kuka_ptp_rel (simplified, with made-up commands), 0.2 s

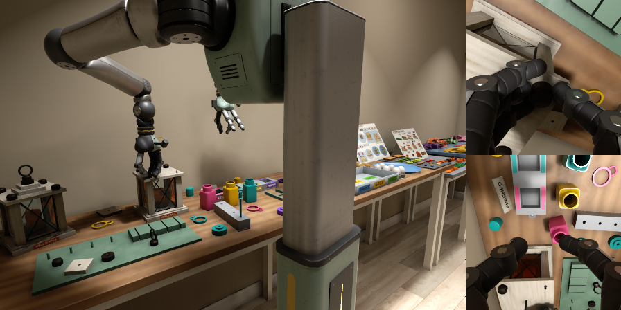R joints 114 39 -119 115 -70 11 -13, 478 -199 324, -1 0 -100, -100 7 1, 29, tips 0 -24 145, 23 102 129, 0 23 146, -23 101 131. L joints 84 31 -104 97 -74 -7 83, 508 147 185, 0 0 -100, -30 95 0, 20, tips 0 18 145, 23 -6 147, 0 -19 147, -23 -15 147. Torso joints 923. Base. Camera -416 543 426, 74 -65 -18, -66 -75 -2

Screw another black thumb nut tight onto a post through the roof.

R: GRIP(29.8)
L: GRIP(0.0)
L: SET_thumb({thumb_x 0.0, thumb_y -20.7, thumb_z -11.0})
L: SET_index({index_x 0.0, index_y 8.4, index_z -5.5})
L: SET_middle({middle_x 0.0, middle_y 11.5, middle_z -4.0})
L: SET_ring({ring_x 0.0, ring_y 11.3, ring_z -4.3})
